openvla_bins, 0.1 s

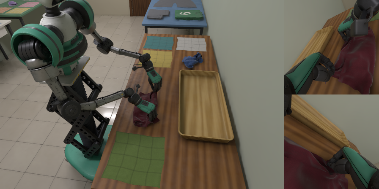R 63 136 1183, 23 77 59, 91 4 -41, 0, tips 13 50 122, 22 50 125, 4 51 125, -13 47 122, -27 49 109. L 78 -31 1292, 3 75 66, -64 -50 59, 0, tips 14 -47 122, 21 -55 125, 4 -56 125, -13 -51 122, -28 -53 110. Base. Camera 1680, -3 -75 -66

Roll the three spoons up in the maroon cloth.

128 127 127 128 127 128 0 128 128 128 128 128 128 128 128 128 128 128 128 128 128 128 128 128 128 128 128 128 0 128 128 128 128 128 128 128 128 128 128 128 128 128 128 128 128 128 128
